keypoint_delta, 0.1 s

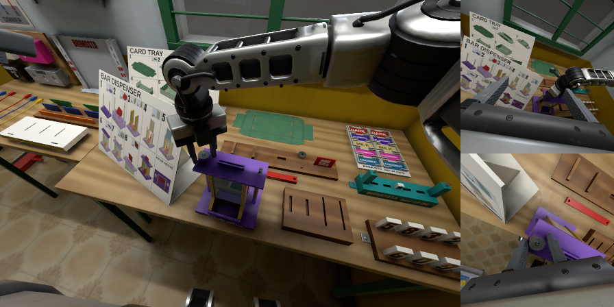R -66 331 285, 1 100 0, 91 -1 42, 38. L -278 79 238, 50 50 71, 87 -24 -44, 110. Base. Camera 525, 0 75 66, 100 0 0

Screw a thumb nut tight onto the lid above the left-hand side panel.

R500500499516500481484500522 L500500500
